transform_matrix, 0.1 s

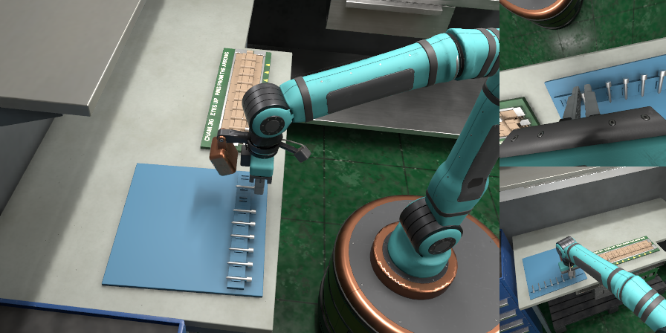R 581 91 49, 0 0 -100, 12 99 0, 9. Camera 684 813 896, -7 -68 -73, -100 6 5
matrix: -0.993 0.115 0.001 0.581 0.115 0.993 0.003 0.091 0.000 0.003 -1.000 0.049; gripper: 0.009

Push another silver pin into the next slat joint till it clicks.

matrix: -0.992 0.124 -0.001 0.567 0.124 0.992 0.002 0.028 0.001 0.001 -1.000 0.055; gripper: 0.000
